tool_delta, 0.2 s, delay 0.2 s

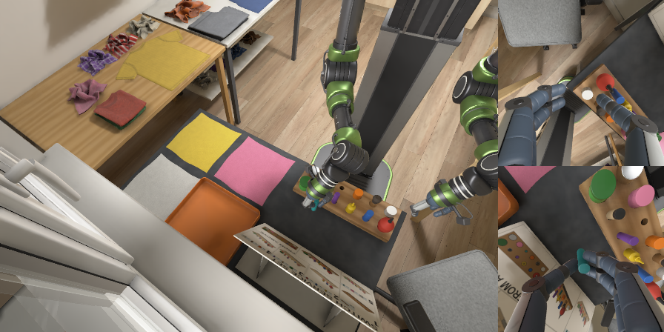R 166 844 360, 1 100 0, 88 -1 47, 5, tips 0 -11 145, 12 12 147, -12 10 146. L 487 813 309, 0 100 0, -99 0 -12, 45, tips 0 31 145, 12 -31 146, -12 -31 146. Base. Camera 1000, -6 85 52, 100 7 0

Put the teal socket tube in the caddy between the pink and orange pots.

R515570500497500498495t500508497i500491496m500494497 L500500500500500500501t500501500i500501500m500501500
